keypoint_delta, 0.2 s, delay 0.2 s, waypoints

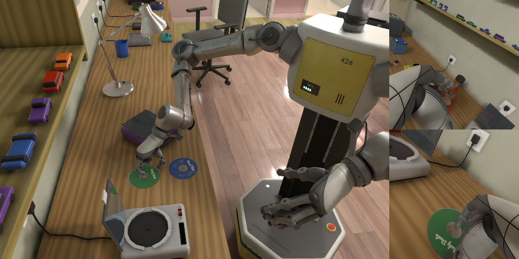R -161 833 771, 6 99 -11, -87 -1 -49, 31, tips 14 18 123, 17 83 124, 7 47 80, -11 44 72. L 176 486 398, -79 48 38, 41 -4 91, 104, tips 9 10 133, 25 -112 135, 7 -113 135, -11 -113 131. Camera 1600, 1 63 78, 100 -1 0

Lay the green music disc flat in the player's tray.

R503511502495499498503499502t500501500i500500500m500500500r500500500 L500500500
